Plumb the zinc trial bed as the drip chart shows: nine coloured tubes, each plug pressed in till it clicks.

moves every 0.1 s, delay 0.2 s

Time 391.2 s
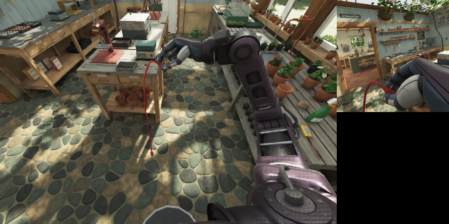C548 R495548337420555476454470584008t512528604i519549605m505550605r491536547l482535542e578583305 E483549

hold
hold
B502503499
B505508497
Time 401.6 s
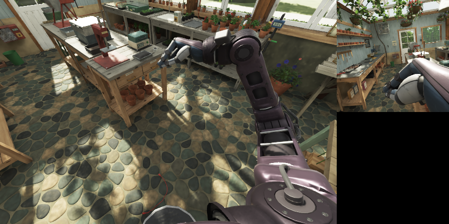C548 R495548336420555476454470584000t512537604i520540605m505541605r492534549l482533544e577583306 E483549

Rm500499500l500500502
Rr500500502 B500499502
B500495509
B501488519
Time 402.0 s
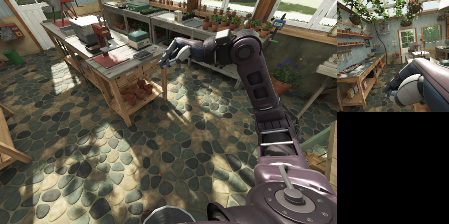C548 R495548336420555476454470584000t512535604i520540605m504541605r492535549l482534545e578583305 E483549

B502480531
Rr500500501 B502473541
Ri501502500 B503467551
B504462560
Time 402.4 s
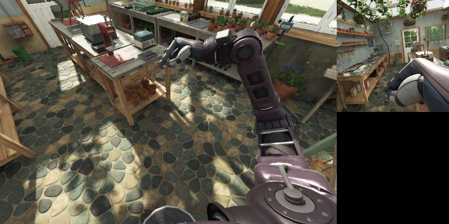C548 R496548336420555476454470584000t512535604i520540605m505541605r492535550l482534546e580583306 E483549

B505457568
Rm500499499 B505453573
B506451577
B506449581
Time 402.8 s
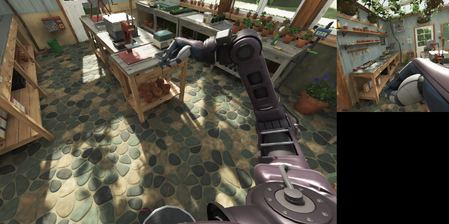C548 R496548336420555476454470584000t512535604i520540605m505541605r492535551l482534546e579583308 E483549

B507448583
B507448581
B506450579
Ri500501500 B505451577
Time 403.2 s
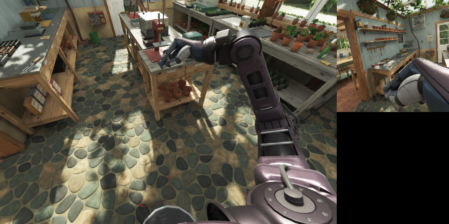C548 R495548336420555476454470584000t512535604i520540605m505541605r492535551l482534546e578583306 E483549

B505454573
B505459565
B504464557
B503469549
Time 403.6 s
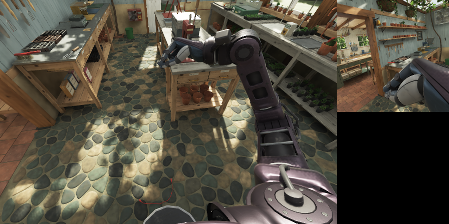C548 R495548336420555476454470584000t512535604i520540605m505541605r492535551l482534546e578583308 E483549

B502474540
B502481529
B501489518
hold
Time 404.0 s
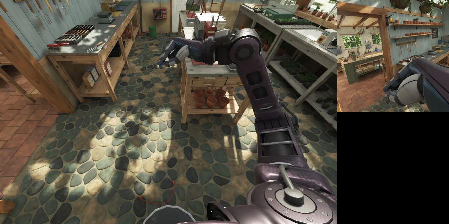C548 R495548336420555476454470584000t512535604i520540605m505541605r492535551l482534546e578583305 E483549

hold
hold
Rm500498499
hold
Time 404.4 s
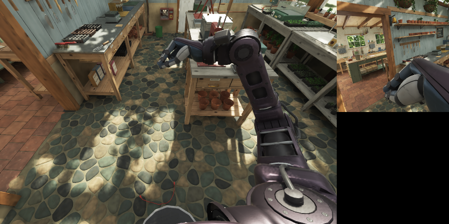C548 R495548336420555476454470584000t512535604i520540605m505541605r492535551l482534546e578583305 E483549

hold
hold
hold
hold
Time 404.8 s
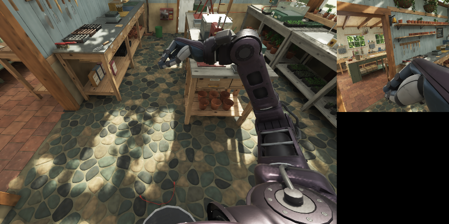C548 R495548336420555476454470584000t512535604i520540605m505541605r492535551l482534546e578583305 E483549

hold
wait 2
R499502499
R498505499e501505499
R499508499e500509500
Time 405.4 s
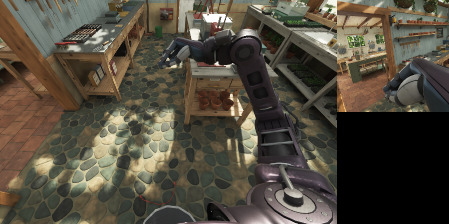C548 R495548336420555476454470584000t512535604i520540605m505541605r492535551l482534546e578583305 E483549

R499512499e500513501
R499515499e500516500
R499519499e501519500
R499521498e501522500
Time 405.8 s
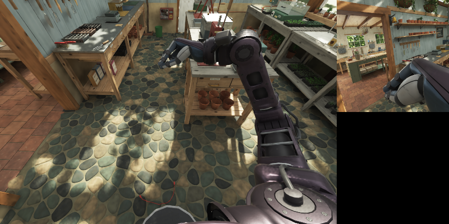C548 R495548336420555476454470584000t512535604i520540605m505541605r492535551l482534546e578583305 E483549

R499525498e501525499
R499527499e501527498
R498529499e501527497
R498525499e501525498
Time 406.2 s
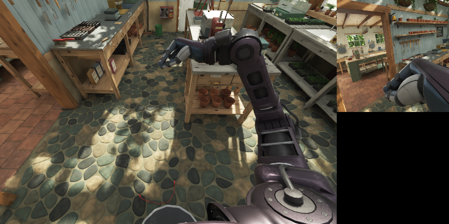C548 R495548336420555476454470584000t512535604i520540605m505541605r492535551l482534546e579583305 E483549

R499522499e501522499
R499521499e501522500
R499523499e501524499
R499522499e500523500
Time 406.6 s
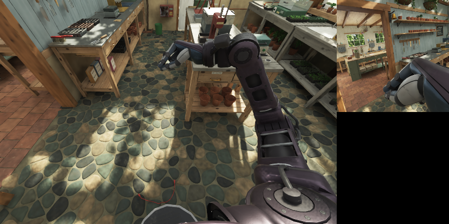C548 R495549336420555476454470584000t512535604i520540605m505541605r492535551l482534546e579584304 E483549

R499522499e501523499
R499521499e501522500
R499523499e501523500
R499524499e500524500
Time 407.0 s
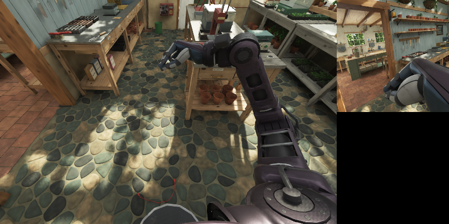C548 R495549336420555476454470584000t512535604i520540605m505541605r492535551l482534546e579584304 E483549

R499525499e501525499
R499525499e501525499
R499523499e500524500
R499524499e500524499
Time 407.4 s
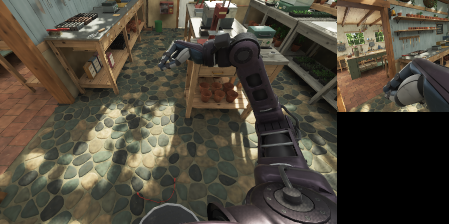C548 R495549336420555476454470584000t512535604i520540605m505541605r492535551l482534546e579584304 E483549

R499521499e500522500
R499522499e501522499
R499522499e501522500
R499522499e500523500
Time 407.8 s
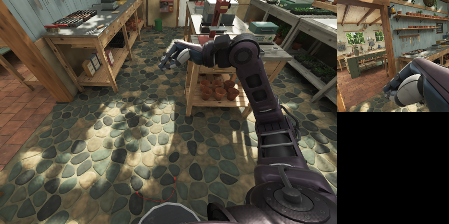C548 R495550336420555476454470584000t512535604i520540605m505541605r492535551l482534546e579584304 E483549

R499523499e500523500
R499522499e500523500
R499523499e501523499
R499521499e500522500
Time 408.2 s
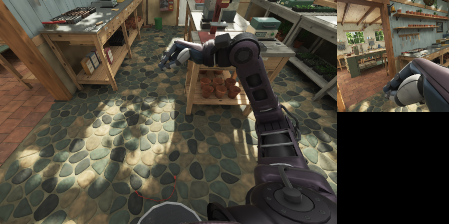C548 R495549336420555476454470584000t512535604i520540605m505541605r492535551l482534546e579585304 E483549

R499523499e501523499
R499523499e501523499
R499522499e500522500
R499521499e500522500
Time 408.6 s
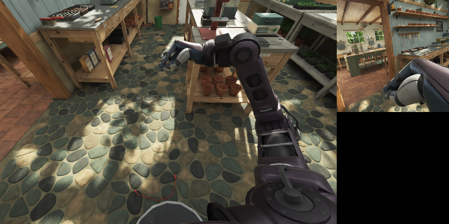C548 R495549336420555476454470584000t512535604i520540605m505541605r492535551l482534546e579585304 E483549

R499521499e500522500
R499522499e501522499
R499522499e501522500
R499522499e500523500
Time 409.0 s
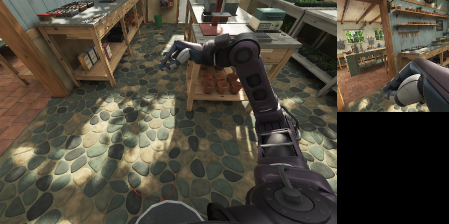C548 R495549336420555476454470584000t512535604i520540605m505541605r492535551l482534546e579584304 E483549

R499523499e500524500
R499523499e500524499
R499522499e501522499
R499520499e501521500
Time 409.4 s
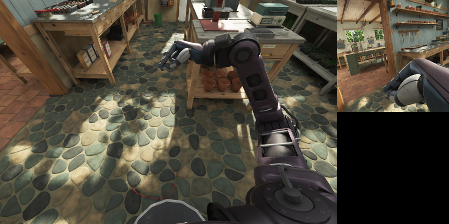C548 R495549336420555476454470584000t512535604i520540605m505541605r492535551l482534546e579584304 E483549

R499519499e500521501
R499517500e499520502
R499514500e499516502
R499510499e500512501
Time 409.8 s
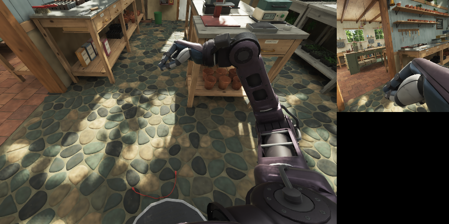C548 R495549336420555476454470584000t512535604i520540605m505541605r492535551l482534546e579584305 E483549

R499507499e501507500
Re501504499
R499501499
hold
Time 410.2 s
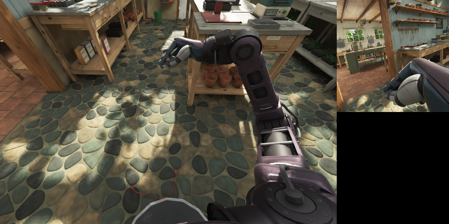C548 R495547336420555476454470584000t512535604i520540605m505541605r492535551l482534546e578583305 E483549

hold
hold
R499501499
R499503499
R499506499e501507499
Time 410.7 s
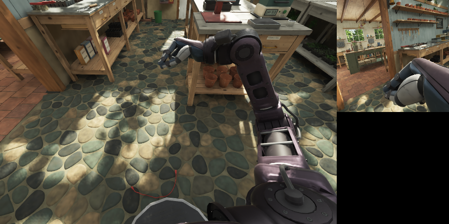C548 R495548336420555476454470584000t512535604i520540605m505541605r492535551l482534546e578583305 E483549

R500510499e500511500
R500513499e500514501
R499516500e500517500
R499520500e501519499
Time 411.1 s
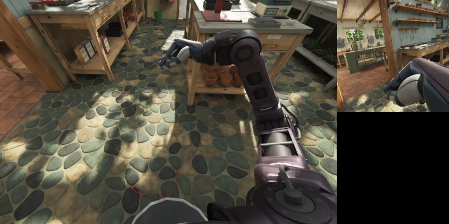C548 R496548336420555476454470584000t512535604i520540605m505541605r492535551l482534546e579583305 E483549

R499523499e501522498
R499526499e502525497
R499526499e501525498
R499524499e501524499
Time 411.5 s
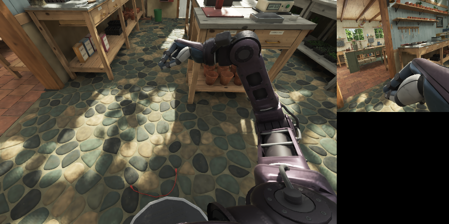C548 R495549336420555476454470584000t512535604i520540605m505541605r492535551l482534546e579582305 E483549

R499523499e501523499
R499521499e500522500
R499522500e500522500
R500522500e500523500
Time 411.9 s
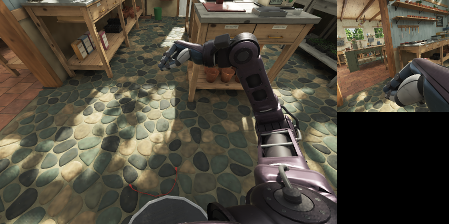C548 R495550336420555476454470584000t512535604i520540605m505541605r492535551l482534546e579583304 E483549

R500523499e501524499
R499521499e500523500
R499523499e500523499
R499520499e500521500
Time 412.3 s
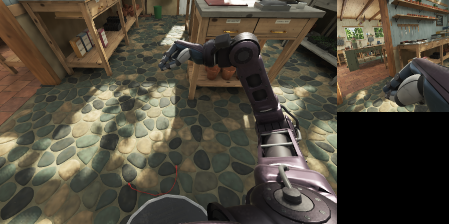C548 R496549336420555476454470584000t512535604i520540605m505541605r492535551l482534546e579583304 E483549

R499520499e501520500
R499522499e501522500
R499524500e501524499
R500523500e500523499
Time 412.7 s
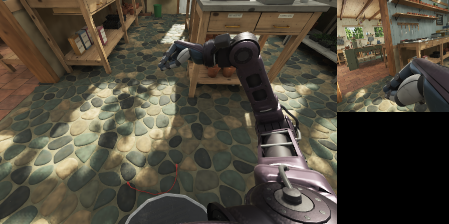C548 R495549336420555476454470584000t512535604i520540605m505541605r492535551l482534546e579583305 E483549

R499520499e500521500
R499520499e500521500
R499520499e500521500
R500521500e501522499
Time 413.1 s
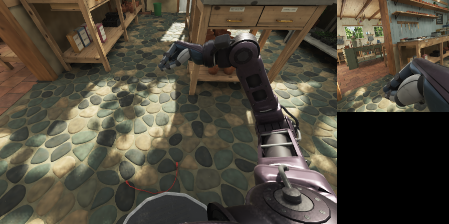C548 R495550336420555476454470584000t512535604i520540605m505541605r492535551l482534546e579583304 E483549

R500521499e501522499
R499521499e501522500
R499523499e500523500
R499523500e500523500
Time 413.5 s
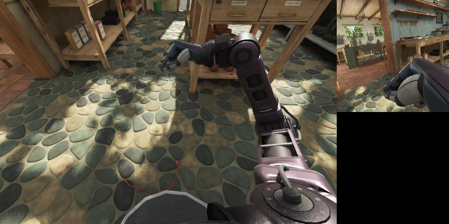C548 R496550336420555476454470584000t512535604i520540605m505541605r492535551l482534546e579583304 E483549

R500522500e500523500
R499522499e500523500
R499523499e500523500
R499523499e501524499
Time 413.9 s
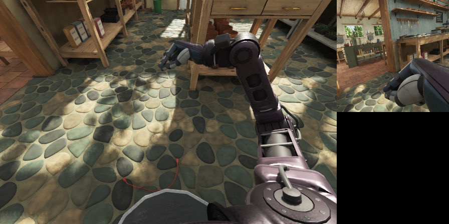C548 R496549336420555476454470584000t512535604i520540605m505541605r492535551l482534546e579583304 E483549

R500521500e500522500
R500521500e500522500
R499523499e501523499
R499523499e501523499
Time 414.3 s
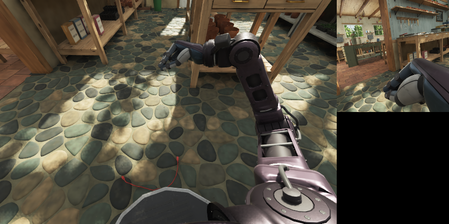C548 R496549336420555476454470584000t512535604i520540605m505541605r492535551l482534546e579583304 E483549

R499521499e500521500
R500520500e500521500
R499520500e500521500
R499520500e500521500
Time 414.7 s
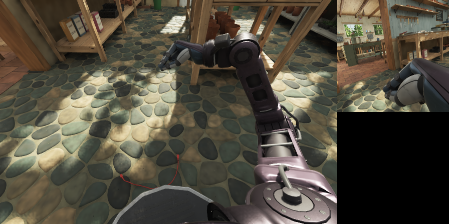C548 R495549336420555476454470584000t512535604i520540605m505541605r492535551l482534546e579583304 E483549

R499521499e500522500
R500522499e501522500
R500521499e500522501
R500518500e499521502
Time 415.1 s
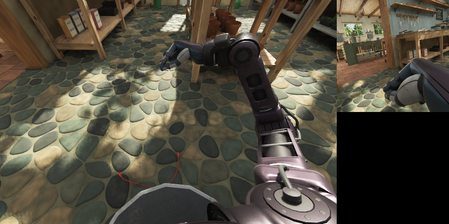C548 R495549336420555476454470584000t512535604i520540605m505541605r492535551l482534546e579583305 E483549

R499514500e499517502
R499511499e500512501
R499508499e501508500
Re501505499
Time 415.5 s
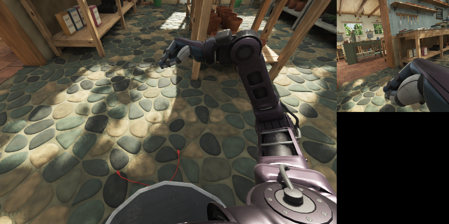C548 R495548336420555476454470584000t512535604i520540605m505541605r492535551l482534546e579582305 E483549

hold
hold
hold
R501506500502499498500
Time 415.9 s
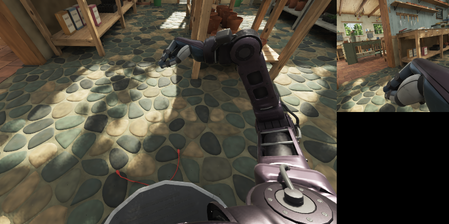C548 R495548336420555476454470584000t512535604i520540605m505541605r492535551l482534546e579583305 E483549

R502512500503497497500t500501499i501503501m500501500l500500501
R504523500506494494500t500494500i502509502m500508501r500500502
R506533500508491491500t499487500i502516501m500513500r500498503l500500502
R508542500511489489500t500487500i501516501m500514500
R508546500512488488500t500491500i500509499m500509500r500499502
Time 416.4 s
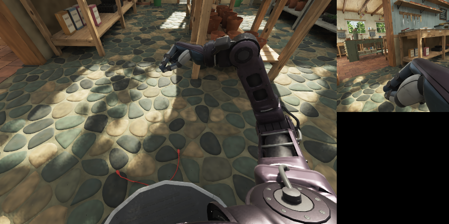C548 R496552336423559475450468580000t512534604i520542605m505544605r492535551l482534546e580585304 E483549

R508549500512488487500i499505499r500501502l501499503e509507487
R508550500512488487500t500499500e513502487
R509552500512488487500l500500501
R509554500512488487500t501501501i499500500l500499500
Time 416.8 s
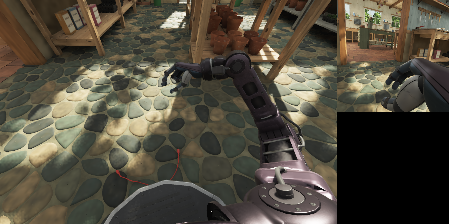C548 R500571337438574475433466566023t512521604i521556606m505557605r492533555l482534548e582589299 E483549

R508555500512488487500l500499500
R508556500512488488500
R508557500511488488500
R508558499511489488500l500501500
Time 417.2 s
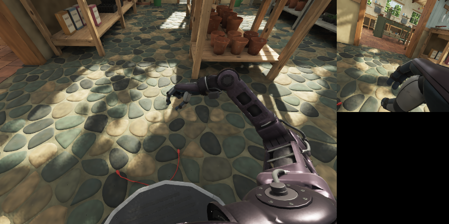C548 R504592337455587479418470549023t512521605i520557605m505557605r492534556l482532550e585591294 E483549

R507557499511489488500
R507556499511490489500
R507555499510490490500
R507555499509491490500
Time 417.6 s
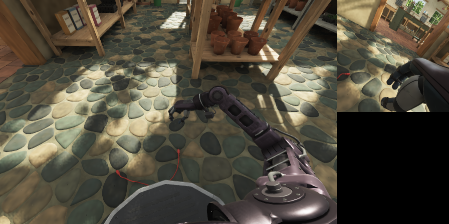C548 R508616337472595487408477531023t513522605i520557606m505557605r492534556l482533550e585596290 E483549

R506554500509492491500
R505553500509492492500
R505552499508493492500
R505551499507493493500
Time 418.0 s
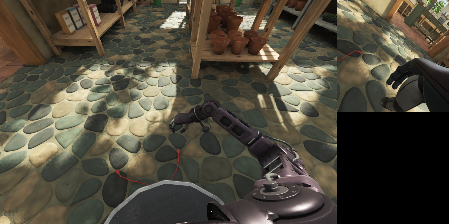C548 R511638337486599497402487516023t513522605i520557606m505557605r492534556l482533550e583601287 E483549

R504550499506494493500
R504547500505495494500
R503544499504496495500
R502540500504497497500
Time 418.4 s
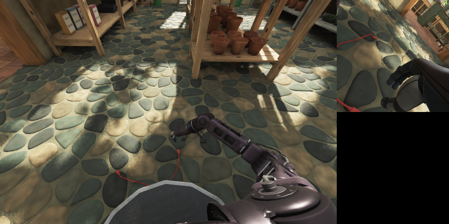C548 R513656337494600505400494506023t513522605i520557606m505557605r492534556l482533550e579607285 E483549

R501532500
R501523500
R500513499501500499500
hold
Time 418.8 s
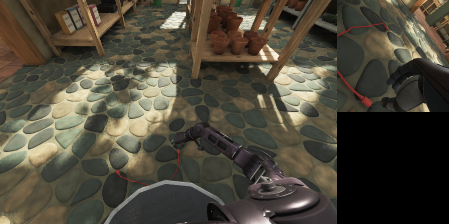C548 R514673337499600510400499501023t513522605i520557606m505557605r492534556l482533550e573611283 E483549

R500500500
hold
hold
hold
hold
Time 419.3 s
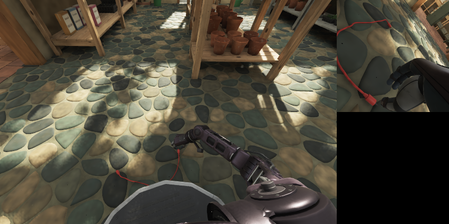C548 R515678337500599511400500501023t513522605i520557606m505557605r492534556l482533550e572612283 E483549

R500499500
hold
R501499500
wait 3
R500512499t500504499i500498499m500499499
R500524498t501509498i500495499m500496499r500500498l500500499
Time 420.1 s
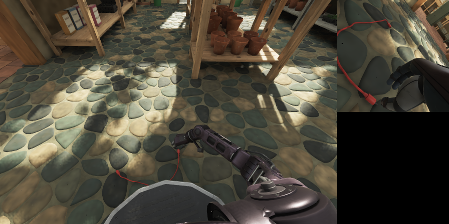C548 R515678337500599511400500501023t513522605i520557606m505557605r492534556l482533550e572612283 E483549

R500531498501500500500t500503499i500499500m500499500r499500500l500499500
R500530499t500506498i500497499m500497499r500500499l500500499
R500527500t499496501i500501501m500501501r500500501l500500501
R500522501t500502500i500499500m500498500r500500499l501500500
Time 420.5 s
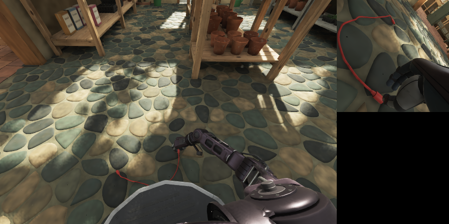C548 R515685337500599511400500501014t513527603i520554605m505555605r492534555l482533550e569615283 E483549

R501515502t501508498i499496499m500496499r500500498l501500498
R500511501t500497501i500501500m501500500r500500501l501500500
R500506501m500502501l500500501
Rt499494502
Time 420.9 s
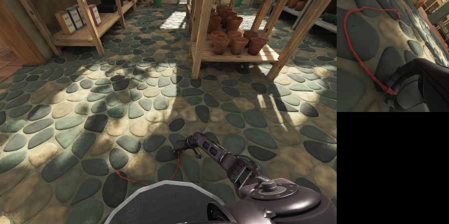C548 R515695337500599512400500501010t513530603i519552605m505552604r492534554l482533549e562617283 E483549

Rt500497501i500498501m500496501
Rt500498500m500495500
Ri500497501m500494500
Ri500496500m500494499
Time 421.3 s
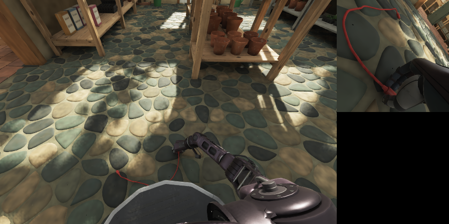C548 R515695338499599512400499501014t513526604i520552605m505552606r492534556l482533550e561618284 E483549

Ri500495500m500494500
Ri500494499m500500499
R502504499i500493499
Rt500501500i499492499m500501499
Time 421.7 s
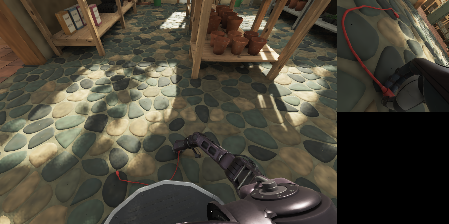C548 R515695338499599512400499501013t513523604i520550606m505547606r492534556l482533550e561618284 E483549

Rt500503500i499496499m500498500
Rt500509498i498494497m500495498r500500498l500500499
Rt501516495i498492496m500493497l500500498
Rt501516495i498490496m499492497r500500497l501500498
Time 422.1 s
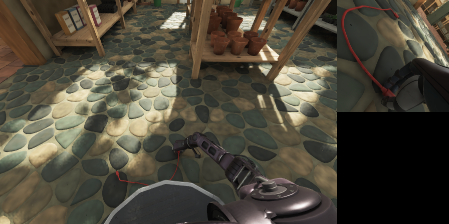C548 R514695338499599512400499501012t513524605i521548607m505548605r492534556l482533550e561618284 E483549

Rt501515495i498489496m499492496l501500498
Rm499491496r500500498l501500498
Rr500500498l500500498
Rt500513496r500500498l500500498
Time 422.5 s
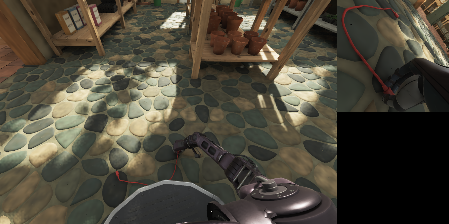C548 R514695338499599512400499501008t514527604i521549606m505548605r492534553l483533548e561618284 E483549

hold
Rr500500498l500500498
R504499498
R504491498500501499500
R502481500499503501500r500501498l500501499
